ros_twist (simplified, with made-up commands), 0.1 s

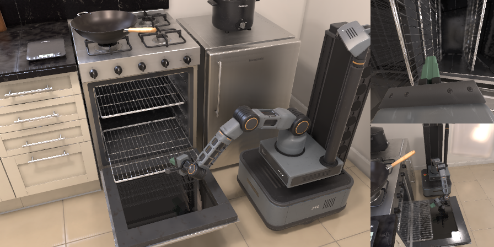R 666 -122 391, 33 -90 -28, 10 -26 96, 0. Camera 1046 1203 1584, -26 -78 -57, -95 32 -1

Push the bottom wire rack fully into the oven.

twist: {linear: {x: -0.012, y: 0.046, z: -0.206}, angular: {x: 0.00, y: 0.00, z: 0.00}}
gripper: {position: 0.000}
